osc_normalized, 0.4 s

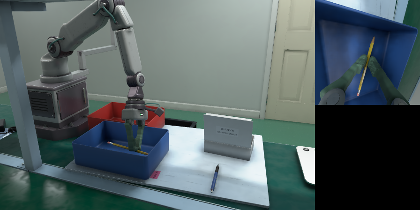R 415 -141 56, 12 -38 -92, -16 -92 36, 5. Camera 768 -794 456, -36 87 -33, 93 37 -3

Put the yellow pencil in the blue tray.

[-0.001, 0.000, -0.117, 0.000, 0.000, 0.000, 0.89]
